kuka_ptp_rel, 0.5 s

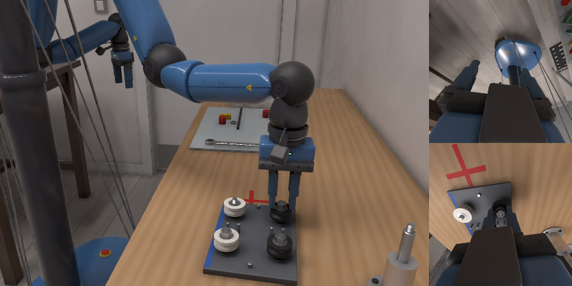R joints 78 26 73 0 -99 -125, 187 -715 58, 0 0 -100, 73 -69 0, 26. L joints 10 -24 134 0 -111 -10, 276 250 87, 0 0 -100, 0 -100 0, 94. Torso joints 777. Base. Camera -268 -1132 427, 54 75 -38, 81 -58 0

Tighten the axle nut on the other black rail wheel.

R: PTP_REL {A1 0.04, A2 0.12, A3 -0.21, A4 0.05, A5 -0.04, A6 -6.34}
R: GRIP(0.1)
L: PTP_REL {A1 -0.07, A2 0.02, A3 -0.01, A4 -0.01, A5 -0.02, A6 0.06}
